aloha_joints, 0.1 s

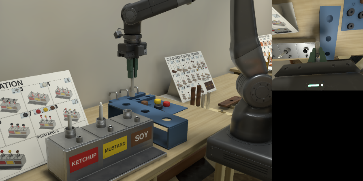R joints -38 23 88 -1 69 38, 448 220 256, 0 -1 -100, 0 -100 1, 11. Torso joints 438. Base. Camera -300 997 503, 66 -70 -28, -73 -69 1
[-0.667, 0.399, 1.536, -0.009, 1.207, 0.668, 0.10, 0.438, 0.000, 0.000, 0.000]

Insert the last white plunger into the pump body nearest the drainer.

[-0.786, 0.397, 1.530, -0.002, 1.214, 0.784, 0.07, 0.438, 0.000, 0.000, 0.000]
